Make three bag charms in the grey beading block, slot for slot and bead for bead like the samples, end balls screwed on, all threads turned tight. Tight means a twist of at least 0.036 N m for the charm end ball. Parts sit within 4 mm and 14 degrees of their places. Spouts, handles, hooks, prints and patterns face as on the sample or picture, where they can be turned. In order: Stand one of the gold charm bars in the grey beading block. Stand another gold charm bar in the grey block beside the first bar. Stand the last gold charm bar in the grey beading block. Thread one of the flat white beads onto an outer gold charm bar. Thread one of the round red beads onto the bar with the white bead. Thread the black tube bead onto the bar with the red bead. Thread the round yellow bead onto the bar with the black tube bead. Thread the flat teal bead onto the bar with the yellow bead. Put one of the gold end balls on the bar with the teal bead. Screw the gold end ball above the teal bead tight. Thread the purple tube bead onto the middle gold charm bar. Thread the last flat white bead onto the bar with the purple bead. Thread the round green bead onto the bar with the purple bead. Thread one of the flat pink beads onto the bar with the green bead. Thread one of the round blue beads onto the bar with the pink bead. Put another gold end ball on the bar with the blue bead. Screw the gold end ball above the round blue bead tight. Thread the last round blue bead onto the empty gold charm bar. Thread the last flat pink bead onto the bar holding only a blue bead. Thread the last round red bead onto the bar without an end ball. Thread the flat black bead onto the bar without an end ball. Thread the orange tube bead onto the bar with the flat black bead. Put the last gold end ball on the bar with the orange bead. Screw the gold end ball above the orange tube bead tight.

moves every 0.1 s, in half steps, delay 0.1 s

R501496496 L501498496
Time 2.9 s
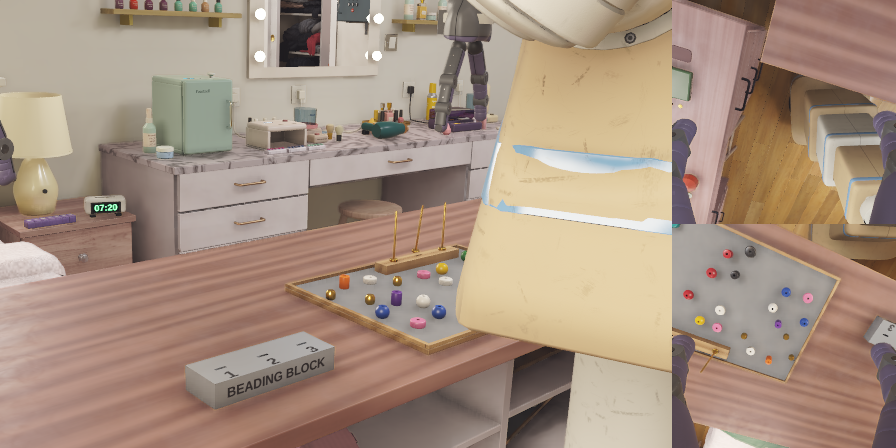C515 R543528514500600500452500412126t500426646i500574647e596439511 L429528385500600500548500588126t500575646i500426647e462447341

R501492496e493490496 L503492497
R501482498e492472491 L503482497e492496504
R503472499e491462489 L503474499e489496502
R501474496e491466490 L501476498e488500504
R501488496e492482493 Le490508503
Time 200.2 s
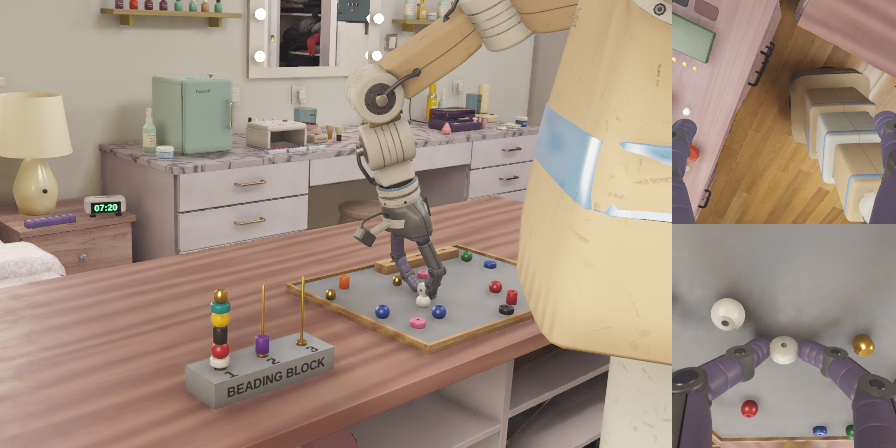C515 R536595536529594519445500584018t500482646i500517647e555492518 L436524360500600500535500594126t500575646i500426647e474447321

R501492496t500503499i500496499
R501482496
R497470490
R490456481497500501500
R482452472494500506500
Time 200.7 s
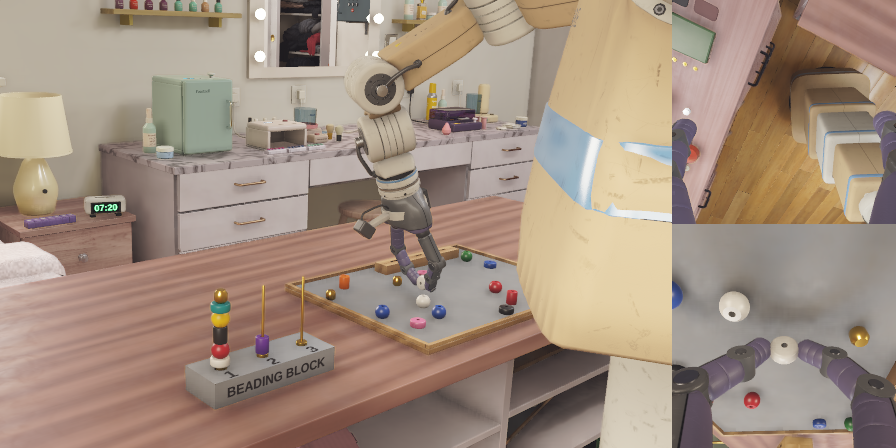C515 R536591535528594519445500584017t500483646i500517647e556491519 L436524360500600500535500594126t500575646i500426647e474447321

R480454467487498512500
R478460462481498517500
R473464458475496521500
R470466455472496524500
R468466452472496526500
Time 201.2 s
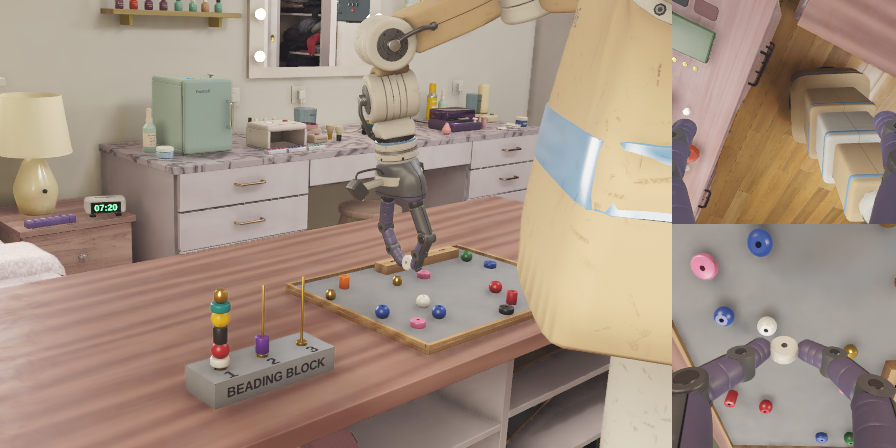C515 R527580524512599501442506582017t500483646i500517647e566484523 L436524360500600500535500594126t500575646i500426647e474447321

R467470450473496527500
R466474452473496527500e531494507
R467476450473494527500
R465476449473494528500
R467478450473496528500
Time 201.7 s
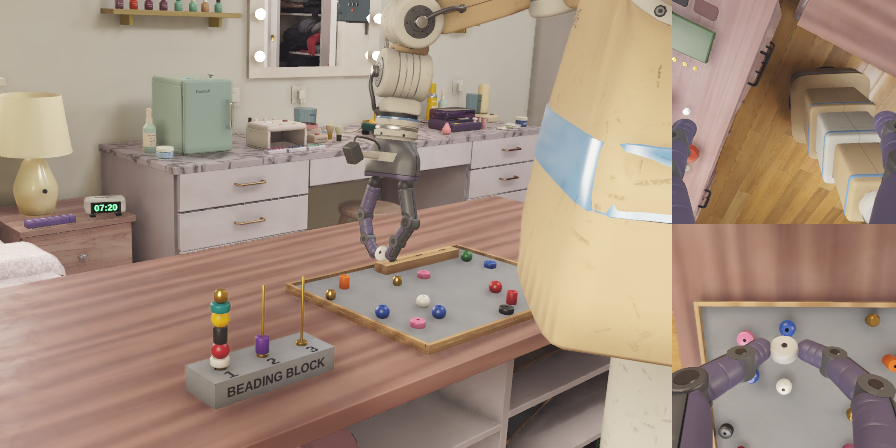C515 R517573510488597477437510577017t500483646i500517647e576483525 L436524360500600500535500594126t500575646i500426647e474448321

R466480447473496528500
R464480447475496529500
R464482447474496531500
R466482447474498531500
R466484447474498531500
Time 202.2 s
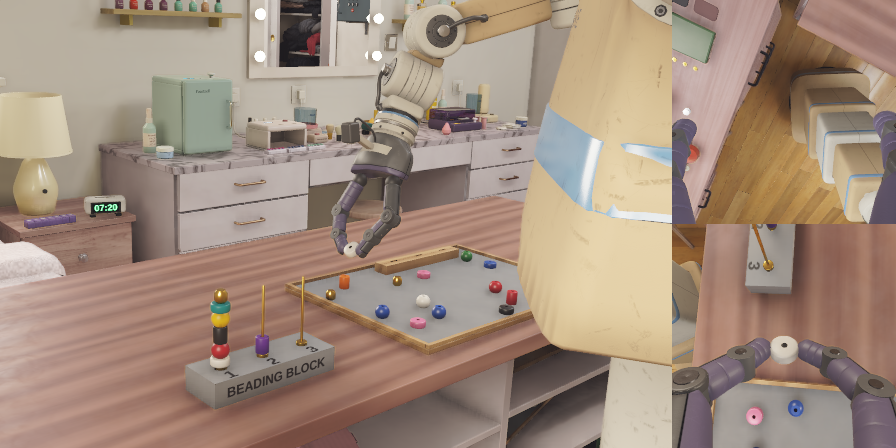C515 R507568496465582455431510572017t500483646i500517647e583487526 L436524360500600500535500594126t500575646i500426647e474448321

R466486447476498532500
R464486447476498532500
R462488446476498532500
R463490444478498532500e484526496
R464490447478498530500
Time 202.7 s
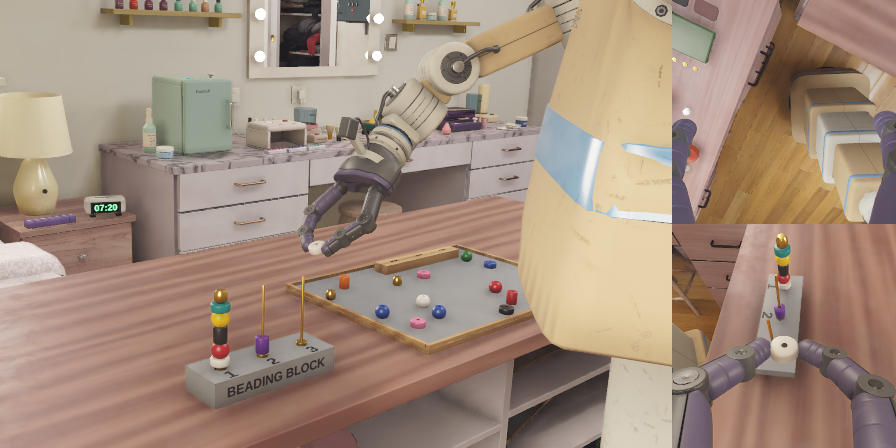C515 R496564482446558439427505568017t500483646i500517647e584493525 L436524360500600500535500594126t500575646i500426647e474447321

R467492450479500529500
R468496452482500525500
R469496451486500522500
R470498453490502516500
R473502458495502509500
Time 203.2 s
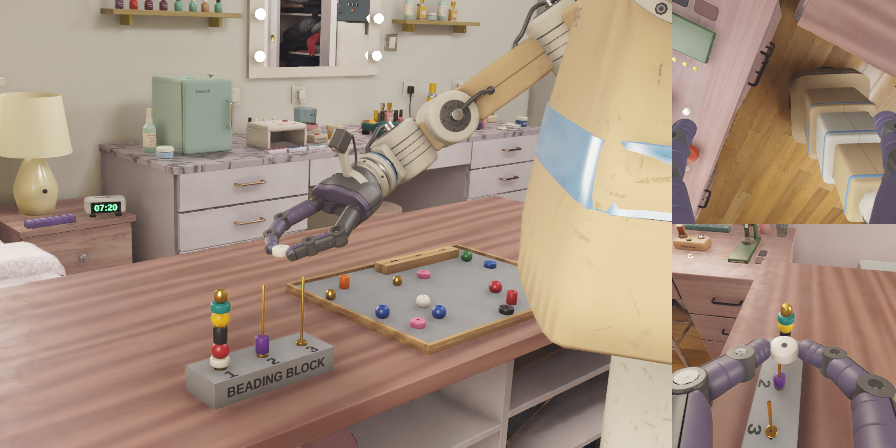C515 R487563470437536431426500568017t500483646i500517647e578502523 L436524360500600500535500594126t500575646i500426647e474447321

R480506467
R490508481
R496506492500500500500
hold
hold
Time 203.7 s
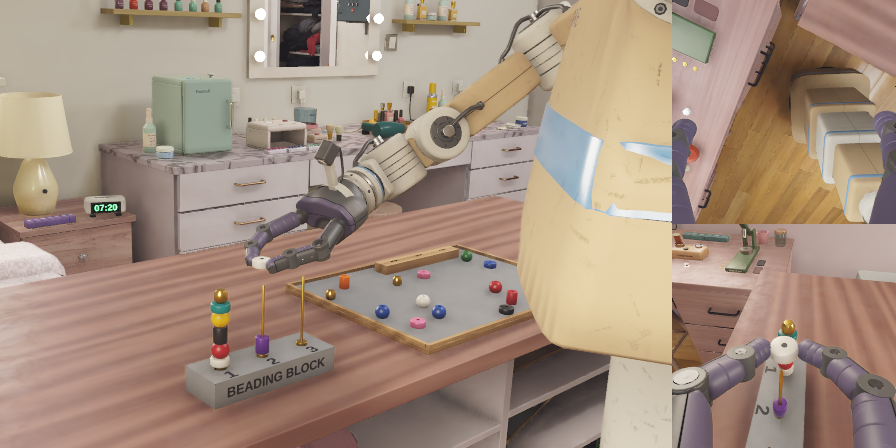C515 R483565466436534431426500568017t500483646i500517647e574505522 L436524360500600500535500594126t500575646i500426647e474447321

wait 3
R503498499
hold
R503498499
hold
hold
R501502498
R503508497
R503514497
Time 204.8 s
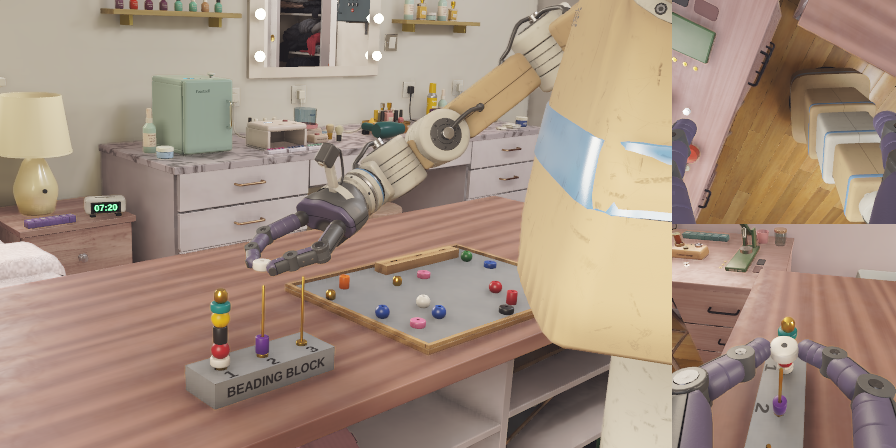C515 R484566466436535431426500568017t500483646i500517647e574505522 L436524360500600500535500594126t500575646i500426647e474447321

R503516497
R501514496
R501510498
R501508498
R501506498
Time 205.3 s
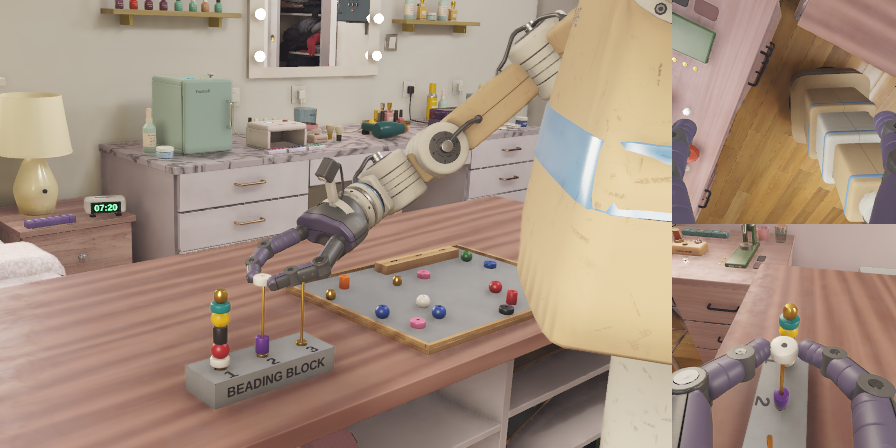C515 R484570466436534431426500568017t500483646i500517647e573508520 L436524360500600500535500594126t500575646i500426647e474447321

R503508499
R503510497
R501512496
R501516498
R501522498e484512492
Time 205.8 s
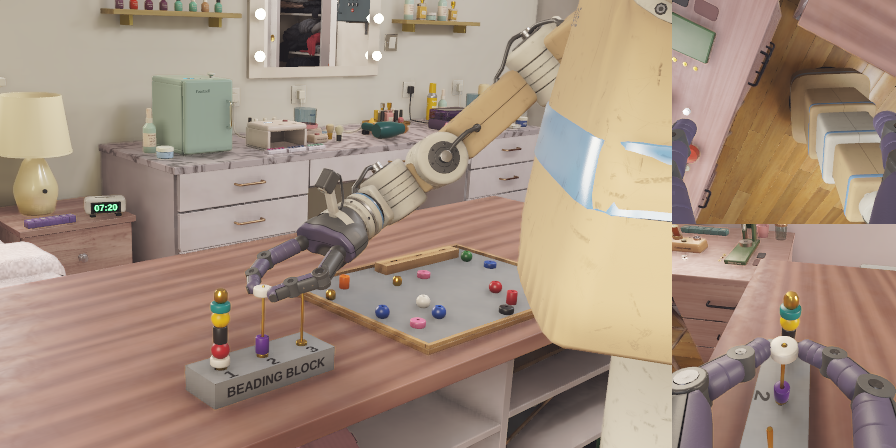C515 R484574466436534431426500568017t500483646i500517647e572510519 L436524360500600500535500594126t500575646i500426647e474447321

R503528497
R501532496
R503534499
R503530499
R503524499
